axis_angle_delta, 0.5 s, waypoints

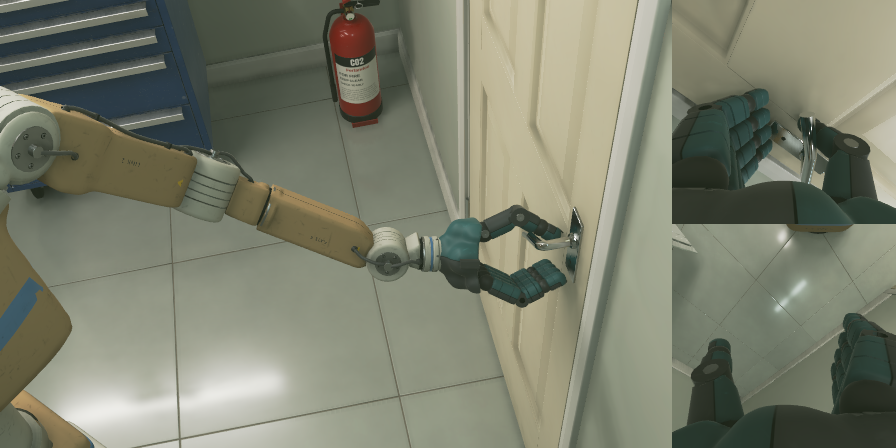R 662 -241 967, 0 0 -100, 0 100 0, 156, tips 0 -96 181, 43 93 184, 14 93 184, -14 93 184, -43 93 184. L 531 758 942, 79 59 -13, -30 57 77, 40, tips 0 34 180, 43 -31 184, 14 -31 184, -14 -31 184, -43 -31 184. Camera 891 -87 2162, -44 45 -77, 80 59 -12

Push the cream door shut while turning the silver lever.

right position: -0.1 0.0 0.0; rotation: -0.01 1.00 0.03 0.1
left position: 0.3 -0.2 -0.5; rotation: -0.17 0.23 0.96 0.8; gripper: 2.4; thumb: 0.0 -1.0 -0.2; index: 0.0 0.0 -0.1; middle: 0.0 0.0 -0.1; ring: 0.0 0.0 -0.1; little: 0.0 0.0 -0.1
